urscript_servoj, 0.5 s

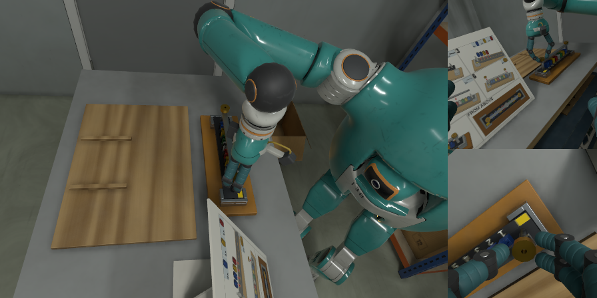R joints 96 86 -45 126 -74 101 -132, 404 -251 953, 1 0 -100, 95 32 1, 25, tips 0 -22 146, 12 20 147, -12 20 147. L joints 47 50 22 123 -63 77 -132, 419 159 1069, 15 -97 -20, -96 -9 -28, 126, tips 0 75 145, 12 -74 147, -12 -74 147. Torso joints 380. Base. Camera 709 -100 1439, -52 -35 -78, -69 70 15
servoj([1.6722, 1.5007, -0.7929, 2.1980, -1.2886, 1.7599, -2.3099]) # right
rq_move(205) # right
set_thumb([0.000, -0.022, 0.146]) # right
set_index([0.012, 0.020, 0.147]) # right
set_middle([-0.012, 0.020, 0.147]) # right
servoj([0.8200, 0.8707, 0.3922, 2.1551, -1.1071, 1.3494, -2.3080]) # left
rq_move(0) # left
set_thumb([0.000, 0.075, 0.145]) # left
set_index([0.012, -0.074, 0.147]) # left
set_middle([-0.012, -0.074, 0.147]) # left
set_torso([0.380])
set_base([0.000, 0.000, 0.0000])

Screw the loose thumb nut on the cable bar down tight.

servoj([1.6646, 1.4906, -0.7810, 2.1936, -1.2914, 1.7753, -2.8372]) # right
rq_move(226) # right
set_thumb([0.000, -0.017, 0.146]) # right
set_index([0.012, 0.013, 0.147]) # right
set_middle([-0.012, 0.017, 0.146]) # right
servoj([0.8227, 0.8725, 0.3929, 2.1551, -1.1061, 1.3492, -2.3063]) # left
set_base([0.000, 0.000, -0.0001])
